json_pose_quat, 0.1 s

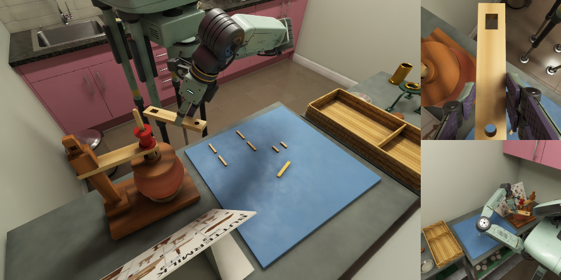R 515 -248 240, -36 -25 -90, -42 90 -9, 37. Base. Camera 910 -485 622, -52 44 -73, 67 74 -4
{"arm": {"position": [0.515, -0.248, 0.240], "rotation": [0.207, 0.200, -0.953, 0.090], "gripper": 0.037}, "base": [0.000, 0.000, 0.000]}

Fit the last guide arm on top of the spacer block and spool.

{"arm": {"position": [0.502, -0.265, 0.281], "rotation": [0.209, 0.270, -0.934, 0.107], "gripper": 0.000}}
